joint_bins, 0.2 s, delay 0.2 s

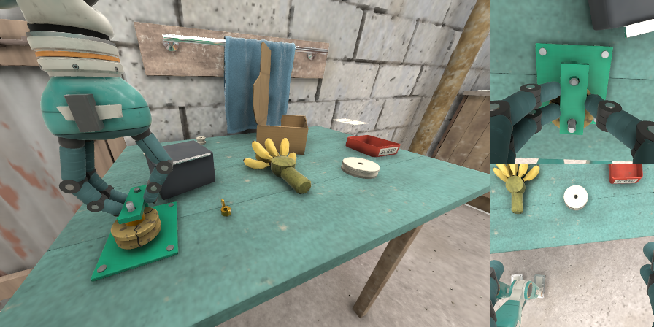R joints -52 76 118 138 118 -92 120, 262 -397 328, 42 1 -91, 5 -100 1, 126, tips 0 -75 146, 12 74 147, -12 74 147. L joints 92 49 -64 120 -101 95 5, 404 77 63, 1 0 -100, 10 -99 0, 20, tips 0 20 145, 12 -18 147, -12 -18 147. Torso joints 395. Base. Head -15 26. Camera 186 -24 202, 87 -24 -43, -26 -97 0

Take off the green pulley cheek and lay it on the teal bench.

128 128 128 128 128 128 128 255 128 128 128 128 128 128 128 128 128 130 128 129 129 130 129 129 10 128 128 128 128 128 128 128 128 128 128 128 128 128 128 128
